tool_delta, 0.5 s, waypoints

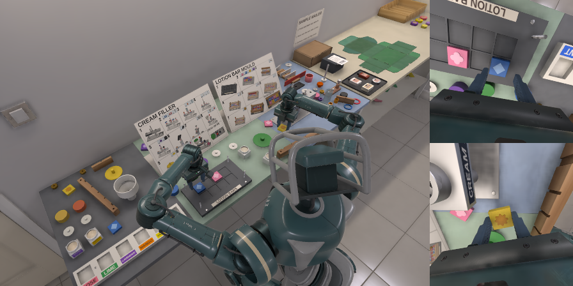R 320 999 1024, 0 100 0, 79 0 -61, 43. L -127 988 671, 0 100 0, -77 0 -63, 55. Base. Camera 1056, -3 73 68, 100 5 0

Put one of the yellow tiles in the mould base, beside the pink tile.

R434484454500499445491 L480591474500500458500
